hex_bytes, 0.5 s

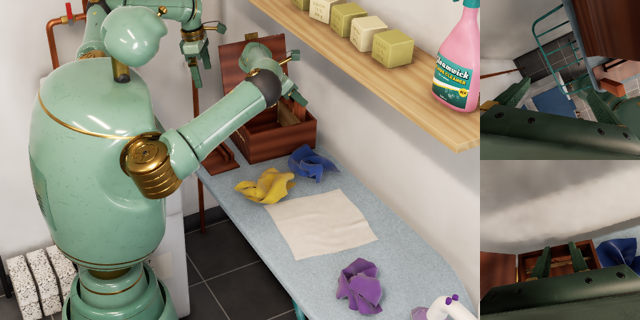R 162 1001 1716, 62 74 25, 38 -1 -93, 34. L -122 984 1837, 17 98 -4, -18 0 -98, 110. Base. Camera 2016, -1 58 82, 100 1 0

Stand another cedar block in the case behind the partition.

79A80A87A800800800D9F800800800800800800000800800800
